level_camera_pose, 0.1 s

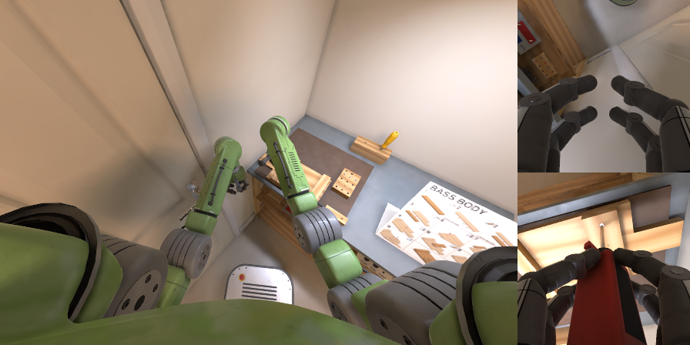R 94 620 454, 17 97 20, -62 -5 78, 10, tips 20 -10 143, 18 16 145, -18 26 145, -18 -21 145. L -98 674 366, 1 100 0, -94 1 -34, 13, tips 18 15 147, 18 -15 147, -18 -14 147, -18 14 147. Base. Camera 794, 0 83 55, 100 0 0
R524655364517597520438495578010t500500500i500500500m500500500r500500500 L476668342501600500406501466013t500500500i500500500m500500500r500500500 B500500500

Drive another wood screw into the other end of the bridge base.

R524660363518597515440499580000t499524486i506460475m507456477r506543474 L476669342501600500406501466013
